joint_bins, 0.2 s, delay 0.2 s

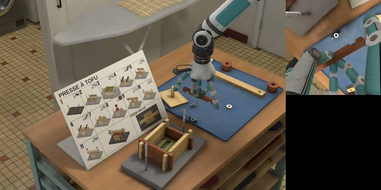R joints -15 40 102 -1 38 110, 579 142 152, 0 -1 -100, -8 -100 1, 8, tips 0 -12 146, 89 -29 145, 6 10 145, -7 10 145, -94 -31 143. Torso joints 888. Base. Camera 15 1333 1086, 46 -67 -59, -82 -57 -1

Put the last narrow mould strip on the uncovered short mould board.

111 130 112 129 142 141 0 128 128 128 128 128 128 128 128 128 128 128 128 128 128 128 128 128 128 128
